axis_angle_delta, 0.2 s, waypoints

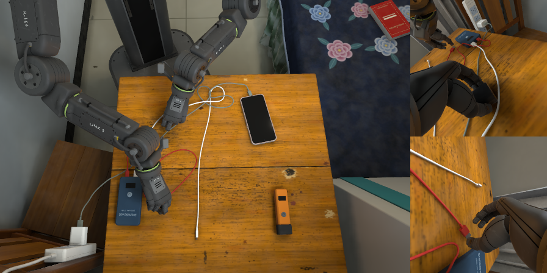R 665 -199 691, 13 -41 -90, 96 28 1, 27, tips 13 20 104, 20 59 106, 5 59 105, -8 34 55, -18 33 50. L 440 -73 673, -13 -16 -98, -77 63 0, 31, tips 13 -14 105, 19 -58 105, 5 -57 105, -9 -36 47, -18 -35 43. Base. Camera 826 -118 1551, -31 13 -94, 40 91 0

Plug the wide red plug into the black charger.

right position: 0.1 0.0 -0.5; rotation: 0.96 -0.28 0.08 6.4; thumb: 0.0 0.0 0.1; index: 0.0 0.0 0.0; middle: 0.0 0.0 0.0; ring: 0.0 0.0 0.0; little: 0.0 0.0 0.0
left position: 0.0 0.0 0.0; gripper: 1.6; thumb: 0.2 -2.3 -0.5; index: 0.0 1.0 -0.2; middle: -0.1 1.1 -0.4; ring: 0.0 0.0 0.0; little: 0.1 0.1 0.1
base: 0.0 0.0 0.0
